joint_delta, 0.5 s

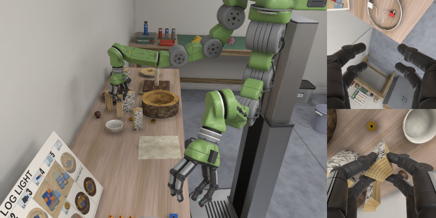R joints 1 28 33 39 137 123 89, 636 -205 131, 1 0 -100, 68 73 1, 11, tips 19 -13 145, 18 15 145, -18 9 144, -18 -11 145. L joints 53 -13 61 76 147 106 109, 407 620 252, 36 46 -81, -87 -14 -47, 51, tips 18 33 147, 18 -33 147, -18 -33 147, -18 33 147. Torso joints 829. Base. Camera 530 1109 779, -9 -87 -48, -100 9 3

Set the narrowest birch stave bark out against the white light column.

R529412709547377683372489t499526484i500461475m500469480r500534478 L500499501501500501499501t500500500i500500500m500500500r500500500 B500500500
